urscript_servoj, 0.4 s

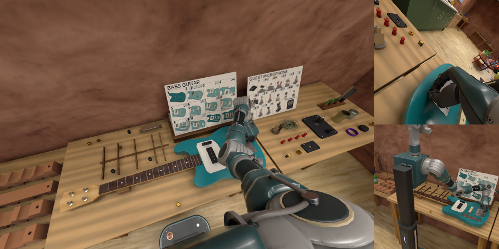R joints 37 12 40 51 -47 -108 120, 435 -489 74, 0 0 -100, -96 -29 0, 7, tips 24 36 124, 23 54 124, 6 61 125, -10 41 62, -21 40 56. Torso joints 856. Base. Head -17 53. Camera 126 -29 769, 58 -18 -80, -30 -95 0
servoj([0.6536, 0.2064, 0.6946, 0.8976, -0.8128, -1.8837, 2.1007])
rq_move(237)
set_thumb([0.024, 0.036, 0.124])
set_index([0.023, 0.054, 0.124])
set_middle([0.006, 0.061, 0.125])
set_ring([-0.010, 0.041, 0.062])
set_little([-0.021, 0.040, 0.056])
set_torso([0.856])
set_base([0.000, 0.000, 0.0000])
set_head([-0.3014, 0.9210])

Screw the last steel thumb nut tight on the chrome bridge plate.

servoj([0.6549, 0.2053, 0.6965, 0.8971, -0.8114, -1.8858, 2.1046])
rq_move(208)
set_thumb([0.021, 0.029, 0.124])
set_index([0.024, 0.061, 0.124])
set_middle([0.007, 0.066, 0.125])
set_ring([-0.010, 0.041, 0.064])
set_little([-0.022, 0.039, 0.057])
set_base([0.000, 0.000, -0.0001])
set_head([-0.3033, 0.9210])
